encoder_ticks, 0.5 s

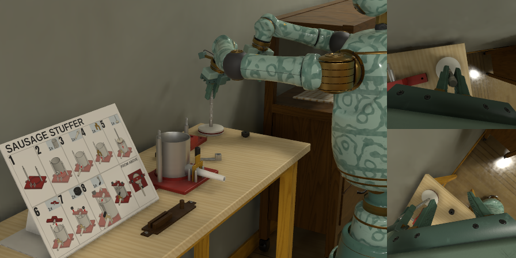R joints 93 11 -71 63 -143 109 38, 630 -52 195, 23 13 -96, -39 -90 -21, 71. L joints 95 19 -87 64 -133 87 14, 673 127 145, 37 -4 -93, -12 -99 0, 14. Torso joints 330. Base. Camera -858 1684 727, 69 -66 -31, -69 -72 0
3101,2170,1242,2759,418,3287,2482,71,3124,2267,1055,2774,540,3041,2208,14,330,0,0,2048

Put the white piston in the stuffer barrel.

3101,2171,1242,2762,418,3287,2483,71,3143,2266,1054,2776,547,3058,2200,0,330,0,0,2048
